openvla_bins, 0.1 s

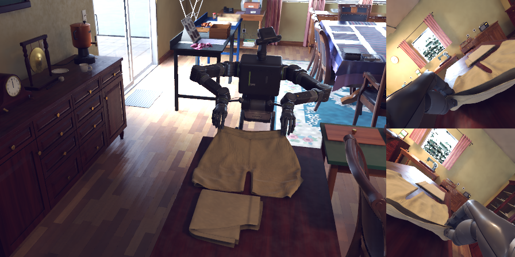R 158 -9 2027, -10 99 -4, -19 -6 -98, 0, tips 15 38 125, 21 50 126, 3 48 125, -13 47 122, -28 49 109. L 486 24 1964, -10 99 -5, 18 7 98, 0, tips 16 -40 125, 22 -53 126, 6 -51 128, -12 -47 122, -28 -49 110. Base. Camera 1026, 0 -90 -44

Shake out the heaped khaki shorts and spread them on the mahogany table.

129 131 138 129 128 129 0 128 128 128 128 128 128 128 128 128 128 128 128 128 128 128 130 130 138 129 128 128 0 128 128 128 128 128 128 128 128 128 128 128 128 128 128 128 128 128 128
